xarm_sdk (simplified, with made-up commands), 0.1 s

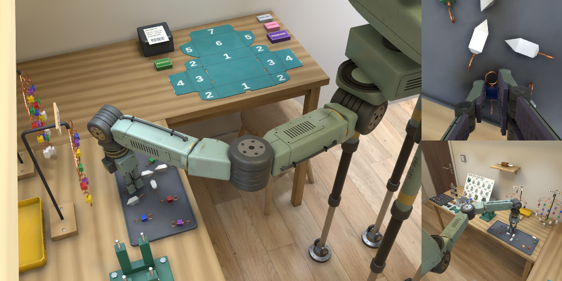R 821 -124 28, -9 -4 -99, -39 92 0, 13. Base. Camera 813 715 983, -19 -68 -71, -95 30 -4
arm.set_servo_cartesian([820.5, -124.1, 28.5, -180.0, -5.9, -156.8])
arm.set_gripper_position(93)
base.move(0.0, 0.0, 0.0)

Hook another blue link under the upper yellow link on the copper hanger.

arm.set_servo_cartesian([820.5, -124.1, 31.5, -180.0, -5.9, -157.0])
arm.set_gripper_position(63)
base.move(-0.2, 0.1, 0.0)
